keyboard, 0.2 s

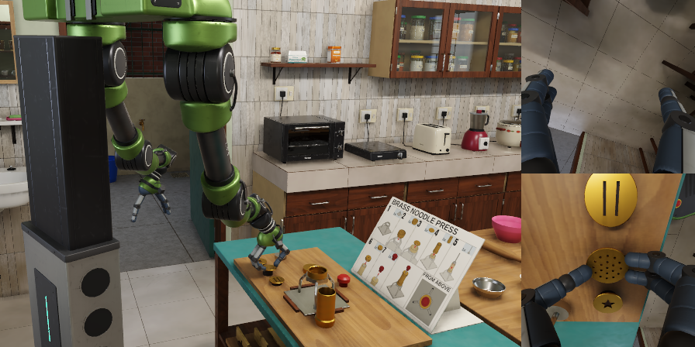R 45 732 1548, 0 100 0, -88 0 -47, 36, tips 0 -27 129, 12 26 130, -12 26 131. L -415 657 1850, 0 100 0, -73 0 -69, 126, tips 0 75 145, 12 -74 147, -12 -74 147. Base. Camera 774, 1 25 97, 100 -2 0

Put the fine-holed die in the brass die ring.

R> d13 r34 s15 q1 x15
